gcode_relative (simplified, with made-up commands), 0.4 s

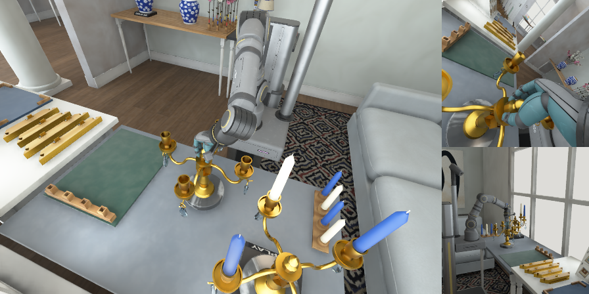R 415 -53 192, 0 0 -100, -50 -87 0, 23, tips 14 22 104, 20 56 106, 5 57 105. Base. Camera 812 114 656, -69 -20 -70, -34 94 7

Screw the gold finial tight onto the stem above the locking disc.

G91 G1 X-0.7 Y1.0 Z-0.1 A0.2 B-0.4 C46.3 S31.3
M100 (thumb) -0.5 -5.2 0.3
M100 (index) -0.6 6.0 0.5
M100 (middle) 0.0 2.7 0.3
